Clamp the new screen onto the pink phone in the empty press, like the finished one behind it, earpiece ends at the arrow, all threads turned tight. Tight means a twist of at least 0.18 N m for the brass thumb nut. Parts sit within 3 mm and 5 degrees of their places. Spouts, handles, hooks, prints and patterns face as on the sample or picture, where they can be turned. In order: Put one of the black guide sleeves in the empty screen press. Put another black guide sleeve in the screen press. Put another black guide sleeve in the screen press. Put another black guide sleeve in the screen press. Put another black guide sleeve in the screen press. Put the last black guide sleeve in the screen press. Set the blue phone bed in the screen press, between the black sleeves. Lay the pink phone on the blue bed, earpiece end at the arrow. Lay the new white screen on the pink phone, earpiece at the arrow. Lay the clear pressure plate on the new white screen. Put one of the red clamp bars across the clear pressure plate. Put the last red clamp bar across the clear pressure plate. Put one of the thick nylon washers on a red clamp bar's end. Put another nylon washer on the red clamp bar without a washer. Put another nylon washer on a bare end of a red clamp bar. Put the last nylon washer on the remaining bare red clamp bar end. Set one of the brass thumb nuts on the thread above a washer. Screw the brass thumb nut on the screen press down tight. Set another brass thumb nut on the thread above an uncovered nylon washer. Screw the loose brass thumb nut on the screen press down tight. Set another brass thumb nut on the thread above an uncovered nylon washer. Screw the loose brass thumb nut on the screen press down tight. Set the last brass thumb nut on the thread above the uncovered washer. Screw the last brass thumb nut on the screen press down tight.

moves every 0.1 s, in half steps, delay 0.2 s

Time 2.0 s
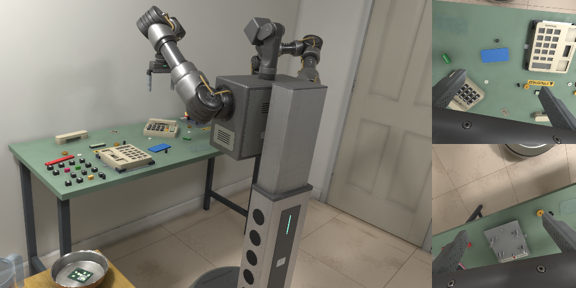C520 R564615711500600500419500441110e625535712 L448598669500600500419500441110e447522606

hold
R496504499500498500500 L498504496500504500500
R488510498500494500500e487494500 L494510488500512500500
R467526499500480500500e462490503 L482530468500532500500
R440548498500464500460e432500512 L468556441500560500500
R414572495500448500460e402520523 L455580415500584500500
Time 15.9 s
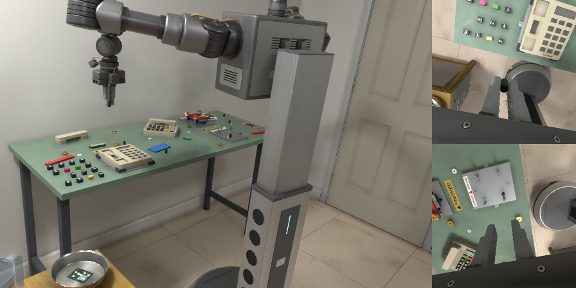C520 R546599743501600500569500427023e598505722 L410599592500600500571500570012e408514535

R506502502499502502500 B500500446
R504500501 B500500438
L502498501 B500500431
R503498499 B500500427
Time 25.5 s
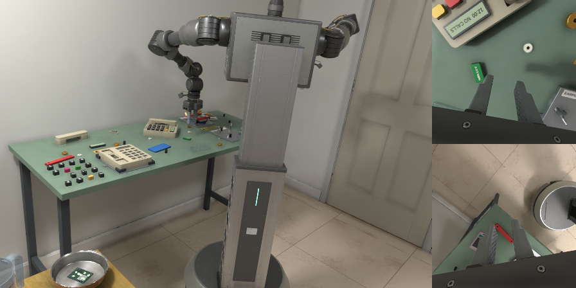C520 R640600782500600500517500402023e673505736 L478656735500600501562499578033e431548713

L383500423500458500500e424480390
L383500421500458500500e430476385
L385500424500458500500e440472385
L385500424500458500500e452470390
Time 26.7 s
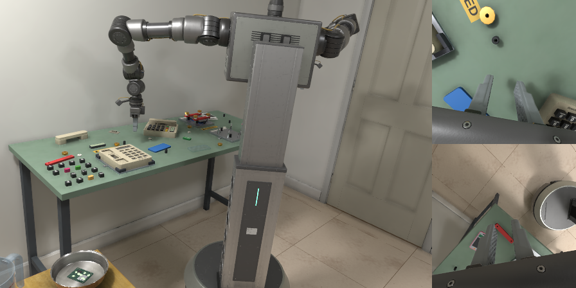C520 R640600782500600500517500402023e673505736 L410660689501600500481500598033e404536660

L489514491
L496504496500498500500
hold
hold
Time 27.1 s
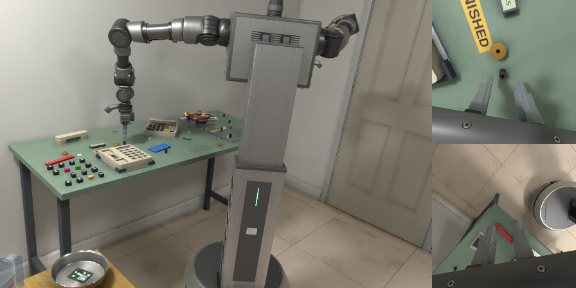C520 R640600782500600500518500402023e673505736 L403665685500600500472500596033e405538661

hold
L500508500
L500518500
L500526498
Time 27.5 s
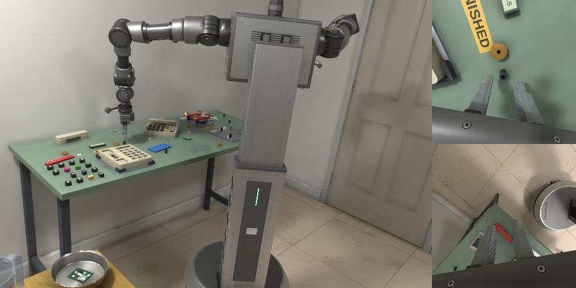C520 R640600782500600500518500402023e673505736 L403665685500600500472500596033e405538661

L500530498
L500530498
L500526500
L500518498
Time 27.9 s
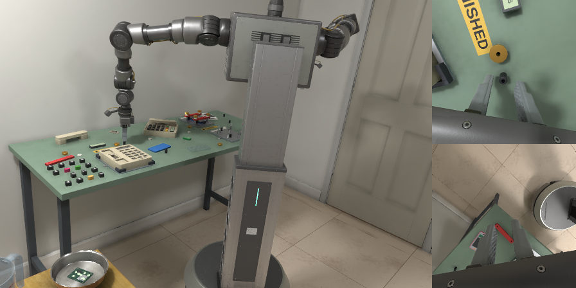C520 R640600782500600500518500402023e673505736 L403671685500600500472500596033e406542664

L500510500500500500475
L500504500
L500502500
hold
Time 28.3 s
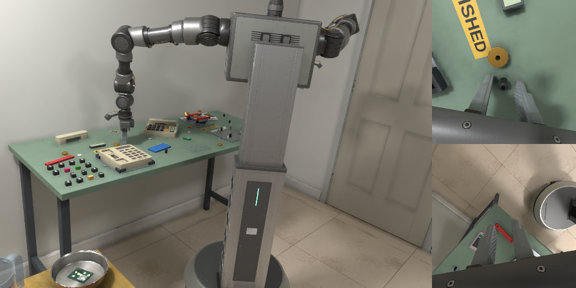C520 R640600782500600500518500402023e673505736 L403674685500600500472500596033e407544666

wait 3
L500500500500500500495
hold
hold
L500494500
L502482500
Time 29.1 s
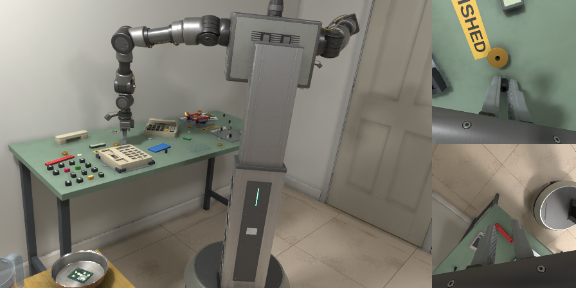C520 R640600782500600500518500402023e673505736 L403674685500600500472500596012e407545666

L516454507500498500500
L535430521500496500500
L569418541500492500500
L598422555500488500500
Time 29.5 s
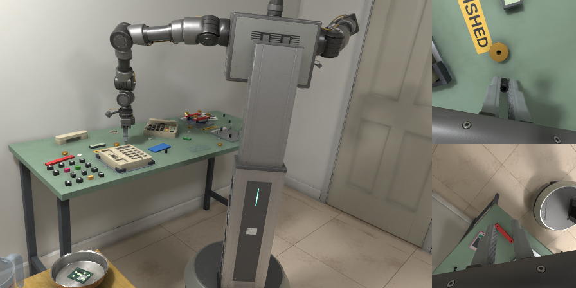C520 R640600782500600500518500402023e673505736 L406666686500600500471500596012e405539662

L618444567500486500500
L625470573500486500500
L627490575498486500500
L627498575498486500500e530540606
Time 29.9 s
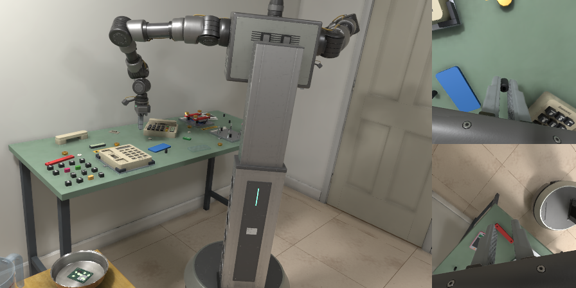C520 R641600782500600500517500402023e673505736 L427655698500600501463499593012e405537665

L627500573500486500500e540540613
L627498573500486500500e550538618
L627500571500486498500e562536619
L625500571500486500500e574538618
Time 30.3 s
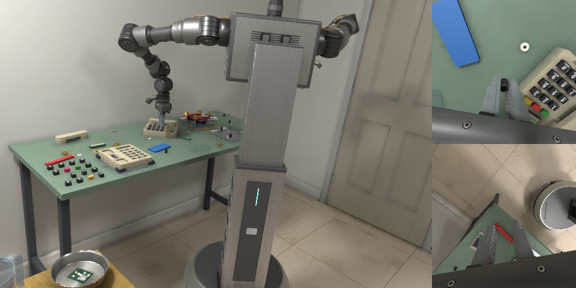C520 R640600782500600500518500402023e673505736 L452654713500600500454500589012e413545687

L625500571500486500500e584534614
L627500573500486500500
L625500573500486500500
L625498573500484500500
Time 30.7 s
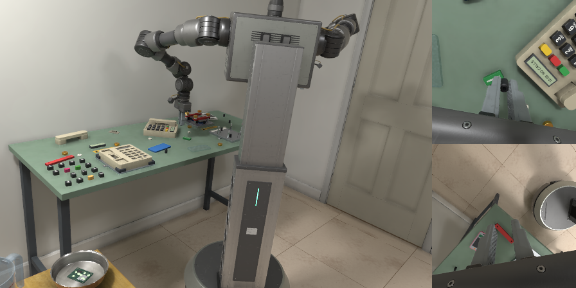C520 R640600782500600500518500402023e673505736 L477655728500600500446500584012e429552710

L625498571500484500500
L627498571500486500500e619514579
L627500571500486500500e623512569
L623500571502486500500e624512557
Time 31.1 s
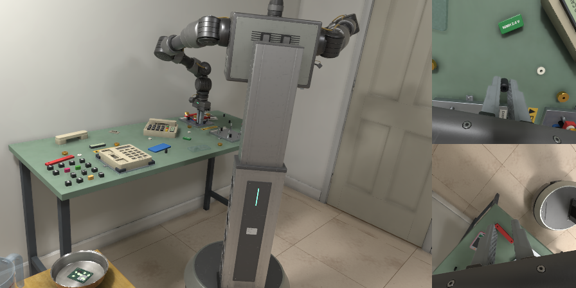C520 R640600782500600500517500402023e673505736 L502654742500600499437500578012e451557727

L608508562502488500500e611514540
L589520550502490500500e598516527
L556542532
L527556516
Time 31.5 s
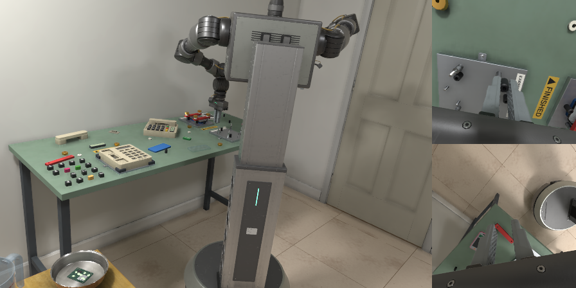C520 R641600782500600500517500402023e673505736 L524656755499600500431500572012e474559736

L506552504
L498534502
L498516500
hold
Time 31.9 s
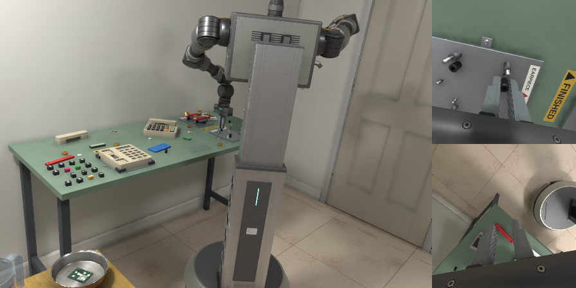C520 R640600782500600500518500402023e673505736 L528666757500600500430500572012e480565735

L500500498500498500500
hold
hold
hold
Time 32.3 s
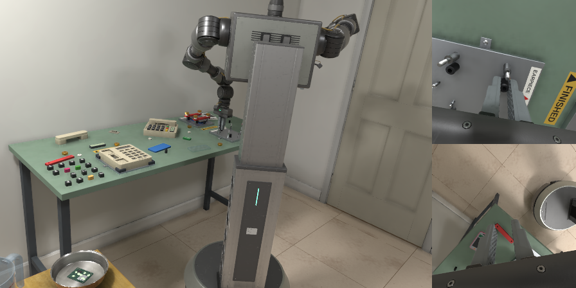C520 R641600782500600500517500402023e673505736 L528666757500600500430500571012e480566735

L500504500
L500506500
L500510498
L500510498
L500510500
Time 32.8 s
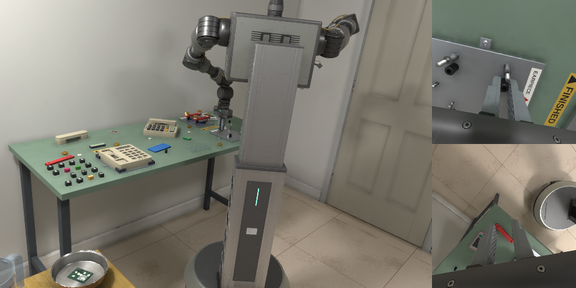C520 R640600782500600500517500402023e673505736 L528667757500600500430500571012e481566735

L500510500
L500510498
L500510498
L500510498
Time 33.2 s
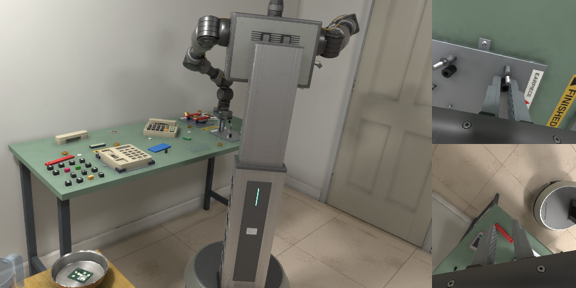C520 R640600782500600500518500402023e673505736 L527669757500600500429500571012e481567734

L500508498
hold
L500502498
hold
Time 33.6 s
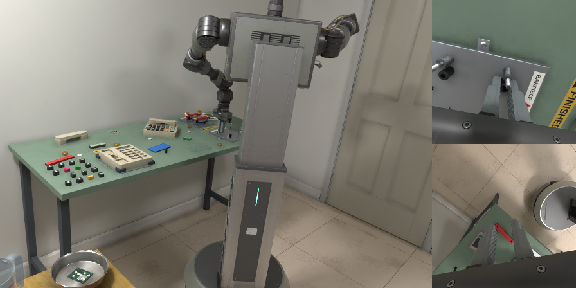C520 R640600782500600500518500402023e673505736 L527671757500600500430499571012e482568734

hold
L500500498500500500511
hold
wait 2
L500500502
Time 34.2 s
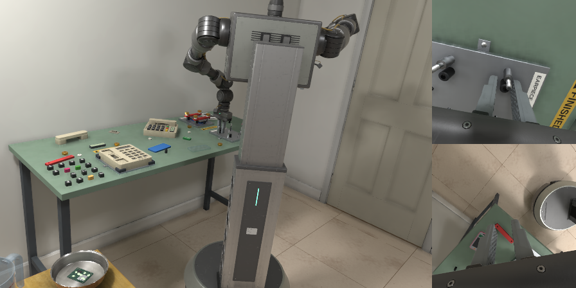C520 R640600782500600500518500402023e673505736 L528671756500600500430499571023e482568734

hold
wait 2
L500492500
L500482500
L500460500
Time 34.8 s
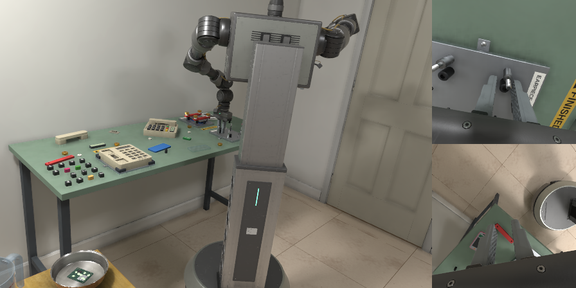C520 R640600782500600500518500402023e673505736 L528671757500600500430500571023e482568734

L498440498498502500500
L491436489500504500500e469458512
L480446474500508500500
L458468447500516500500
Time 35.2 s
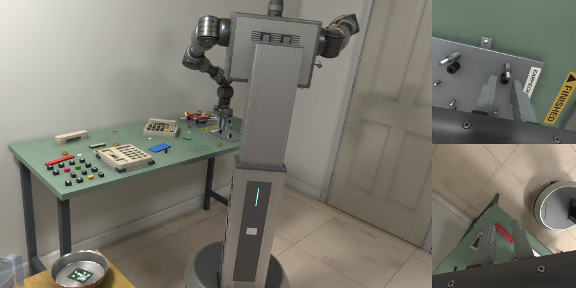C520 R640600782500600500518500402023e673505736 L527662756500600500430500571023e478562736

L437486423498526500510
L421498402498532500500
L415500394498536500500
L414500390500536500500e405498451
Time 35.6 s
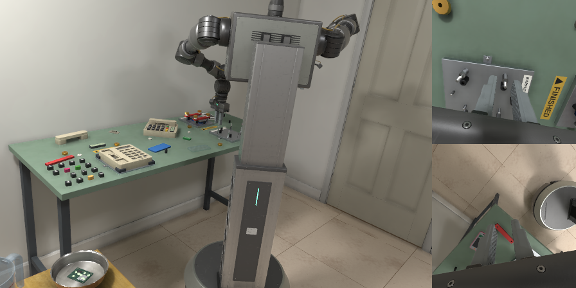C520 R641600782500600500517500402023e673505736 L518656745500600500440500580032e463560732

L414502390500536500500e408494447
L416502392498536500500
L416500392498538500500
L414500390498538500500
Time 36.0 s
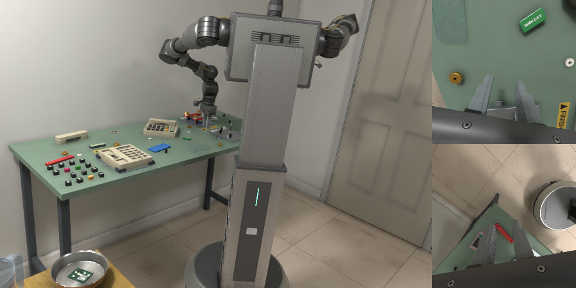C520 R640600782500600500518500402023e673505736 L501657723500600501462499592033e444559721

L414500392500536500500
L412500389500536500500
L414500392500536500500
L414504390500536500500e413470365
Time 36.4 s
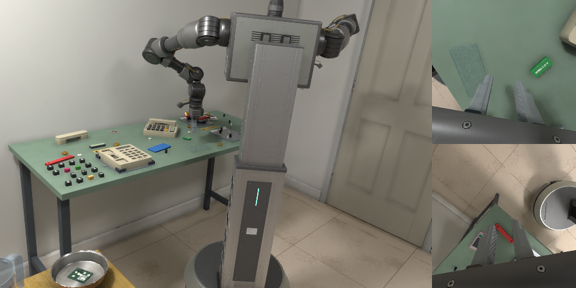C520 R640600782500600500518500402023e673505736 L484657702500600500486500599033e426558703

L418510392500536500500e424462362
L423526400500534500500
L432540413500530500500
L450538440500522500500
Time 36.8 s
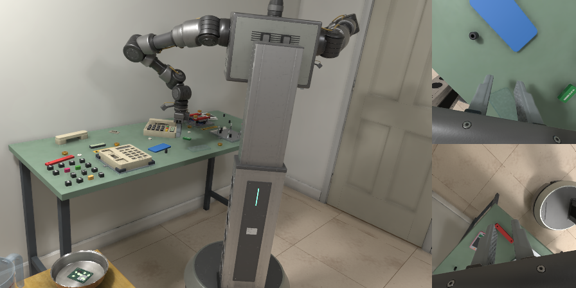C520 R640600782500600500518500402023e673505736 L467658680500600500510500599033e411552677

L472528468500514500500
L489514489
hold
hold
